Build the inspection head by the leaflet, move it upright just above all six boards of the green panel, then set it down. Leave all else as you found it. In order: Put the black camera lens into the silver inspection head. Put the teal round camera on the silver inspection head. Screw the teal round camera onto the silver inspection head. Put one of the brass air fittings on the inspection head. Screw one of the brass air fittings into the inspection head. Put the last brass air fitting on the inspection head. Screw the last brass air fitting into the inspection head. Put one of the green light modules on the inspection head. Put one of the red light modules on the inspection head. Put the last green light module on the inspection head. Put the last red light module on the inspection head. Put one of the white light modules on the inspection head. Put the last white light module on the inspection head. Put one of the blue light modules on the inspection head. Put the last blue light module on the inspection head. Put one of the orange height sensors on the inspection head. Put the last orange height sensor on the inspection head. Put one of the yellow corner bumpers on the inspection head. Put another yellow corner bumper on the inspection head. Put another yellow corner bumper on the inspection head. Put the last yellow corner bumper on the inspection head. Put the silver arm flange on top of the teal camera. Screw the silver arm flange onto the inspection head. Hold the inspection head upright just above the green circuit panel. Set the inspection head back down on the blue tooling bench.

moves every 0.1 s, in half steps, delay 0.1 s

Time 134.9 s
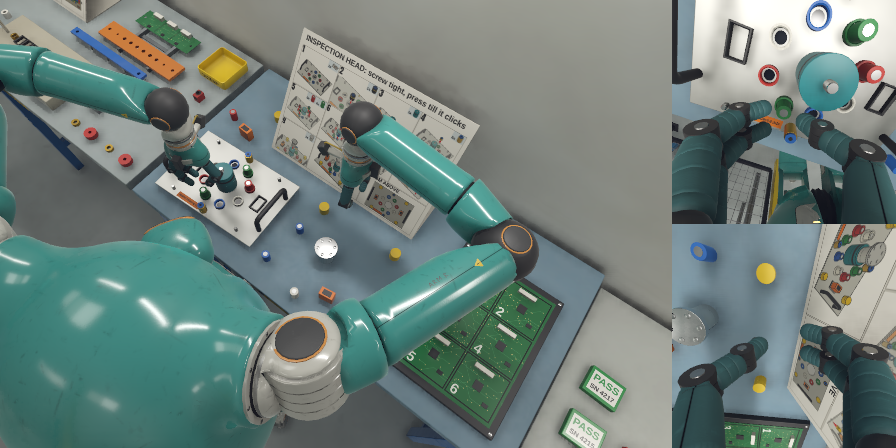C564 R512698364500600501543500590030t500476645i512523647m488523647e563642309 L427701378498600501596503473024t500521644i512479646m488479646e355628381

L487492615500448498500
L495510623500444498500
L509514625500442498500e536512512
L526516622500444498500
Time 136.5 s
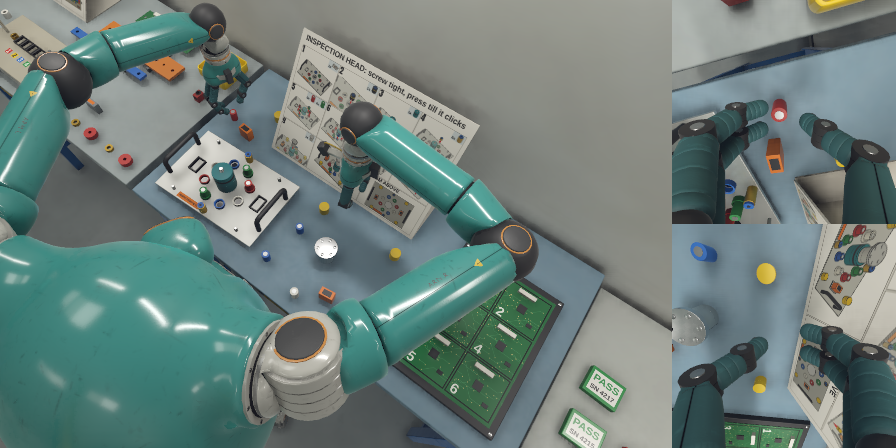C564 R512698364500600500543500590030t500476645i512523647m488523647e562642310 L436710437500600499581500559028t500523645i512478646m488478646e384639385

L501508494
L502518490502502500500
L501522492
L500522498t500497500i500503500m500503500
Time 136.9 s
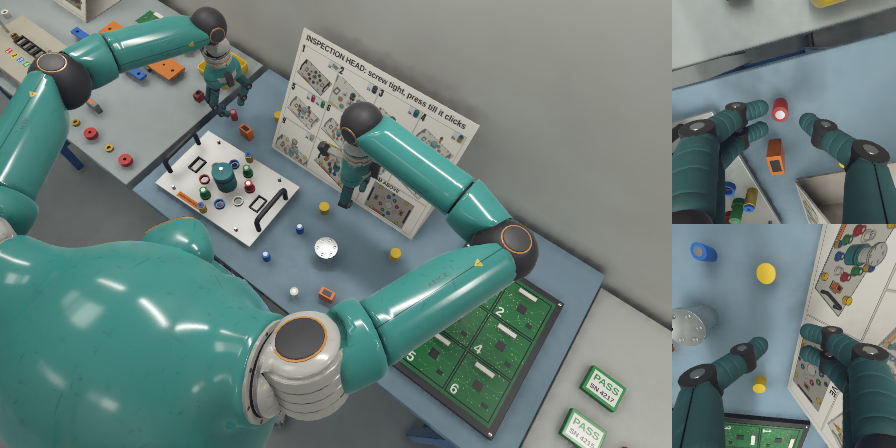C564 R512698364500600500543500590030t500476645i512523647m488523647e562642310 L436712436500600500581500558028t500523645i512478646m488478646e383640385

L500518500i500504500m500504500
L500514500t500496500m500504500
Lt500496500i500504500m500504500
L500504500i500504500m500504500
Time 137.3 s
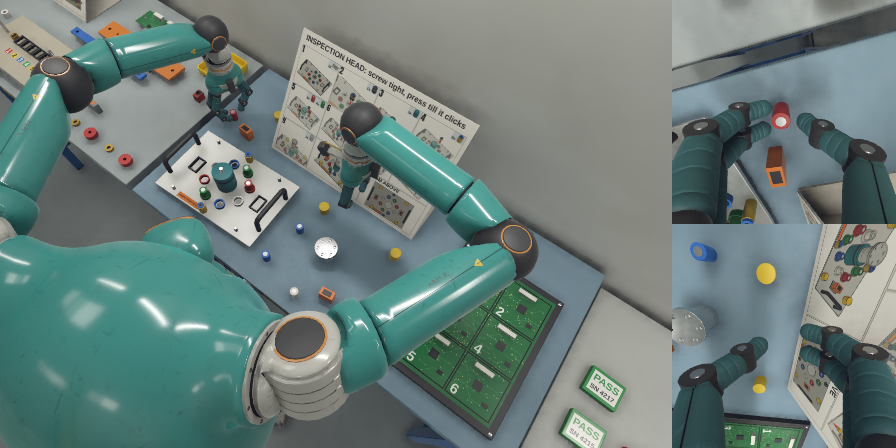C564 R512698364500600500543500590030t500476645i512523647m488523647e562642310 L436716435500600500581500558022t500520645i512481646m488481646e383642385

Lt500496500i500504500m500504500
Li500504500m500504500
Lt500496500i500504500m500504500
Lt500496500i500504500m500504500
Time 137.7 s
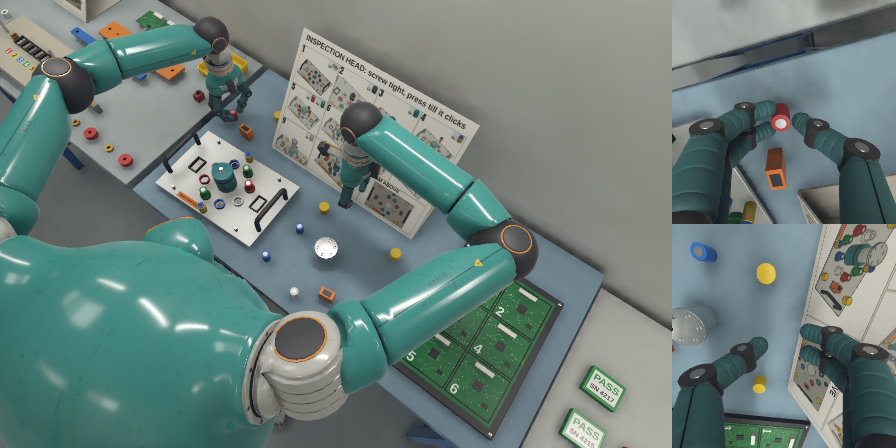C564 R512698364500600500543500590030t500476645i512523647m488523647e562642310 L436716435500600500581500558013t500516645i512485646m488485646e384642385

L500496498t500501500i500504500m500504500
L499474494500498500500t500497499i500502499m500502499
L496452485t500489495i500507496m500508496
L489442458500498500500t500480491i500512494m500513494
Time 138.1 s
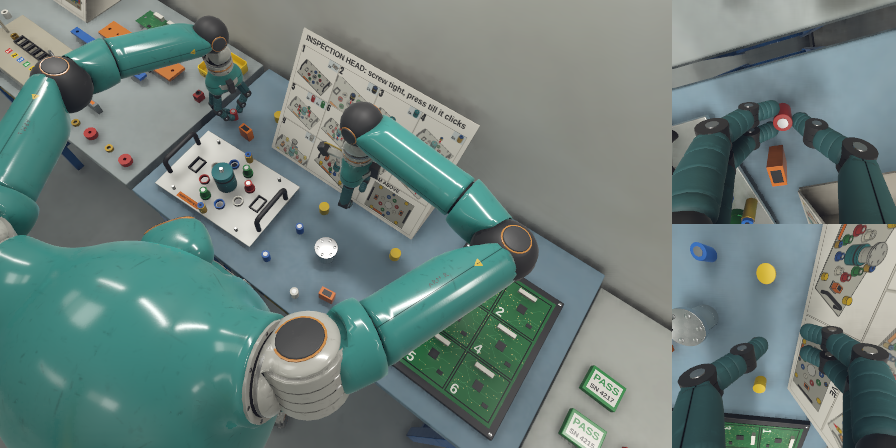C564 R512698364500600500543500590030t500476645i512523647m488523647e562642310 L436714435500600500581500559010t500516645i512488647m488488647e383641385

L482446426500496500500t500480490i500514494m500514494
L476462405500494500500m500514494
L473480394498494502500t500482491i500514494m500515494
L472492388498494502500
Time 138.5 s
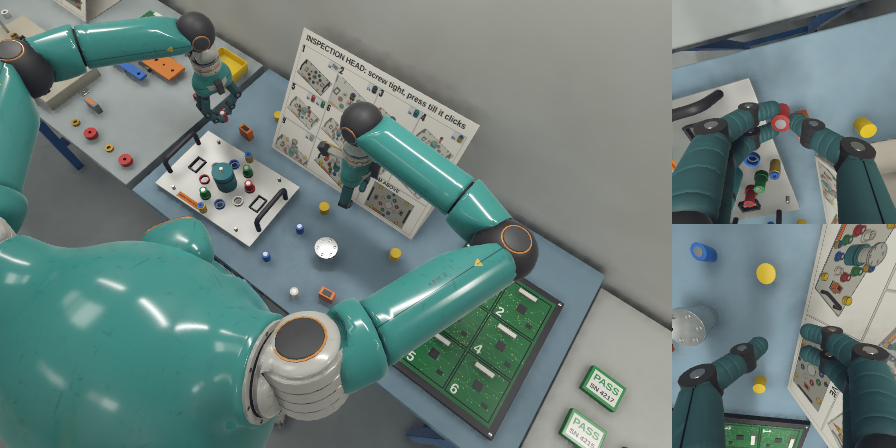C564 R512698364500600500543500590030t500476645i512523647m488523647e562642309 L433703421500600502579499561006t500512644i512488645m488489646e369632384

L474500390500494502500e447478487
L474510390498494502500
L477518399498496500500
L482528428498496500500
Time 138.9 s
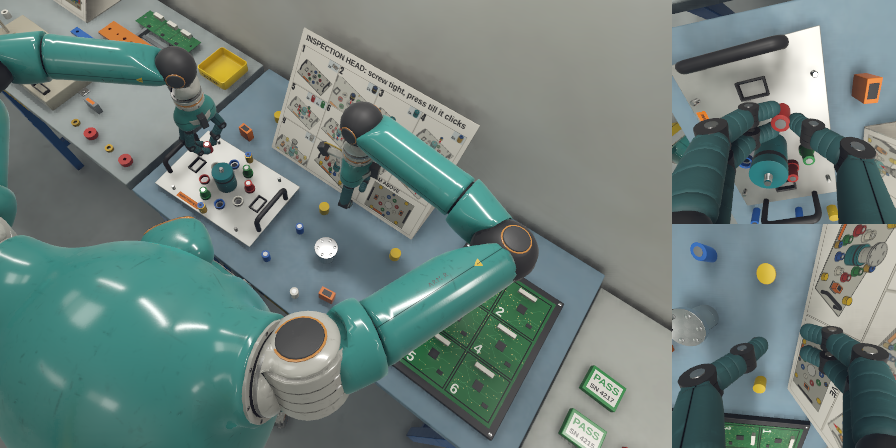C564 R512698364500600500543500590030t500476645i512523647m488523647e562642310 L428703397499600502577499564006t500512644i512488645m488489646e357628381

L489532458
L495522481
hold
hold
